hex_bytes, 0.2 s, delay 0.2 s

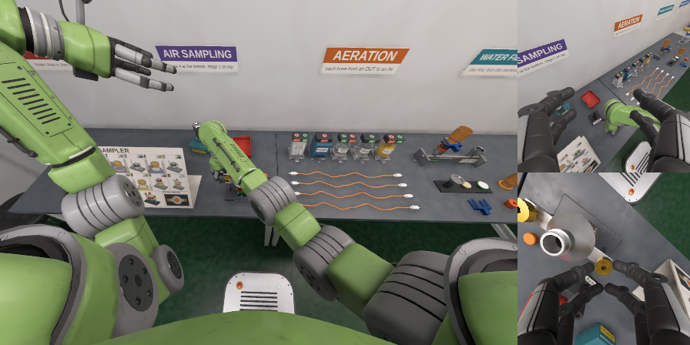R -151 649 437, 0 100 0, -79 0 -61, 26, tips 16 -21 146, 18 21 146, -18 9 143, -18 -9 144. L -234 190 418, 56 57 60, 73 0 -68, 85, tips 18 50 147, 18 -50 147, -18 -50 147, -18 50 147. Base. Camera 784, 0 82 57, 100 0 0

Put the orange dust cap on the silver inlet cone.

800800800800800800C158008008008007EB7FC80081080C8007EF80B80080080080080080053A800800800800800800800800800800800800800800800
